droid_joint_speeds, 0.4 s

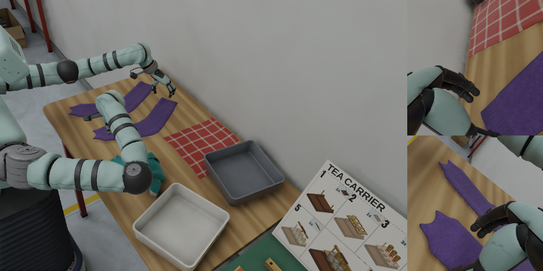R joints 90 70 -54 129 110 -72 36, 449 -79 903, -1 0 -100, 40 92 0, 54, tips 13 6 105, 18 73 105, 3 73 105. L joints 99 16 -28 43 77 -88 6, 736 -15 896, 10 9 -99, -62 78 1, 54, tips 13 -6 105, 18 -73 105, 4 -73 106. Torso joints 115. Base. Camera 50 -988 1784, 51 52 -68, 77 -63 10

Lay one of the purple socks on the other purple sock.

[0.09, 0.05, 0.01, 0.06, 0.03, -0.01, 0.06, 0.32, 0.000, 0.000, 0.000, 0.000, 0.000, 0.000, 0.000, 0.000, 0.000, -0.03, -0.02, 0.20, 0.18, -0.11, -0.20, 0.11, 0.32, 0.000, 0.000, 0.000, 0.000, 0.000, 0.000, 0.000, 0.000, 0.000, -0.022, 0.001, 0.000, 0.000]
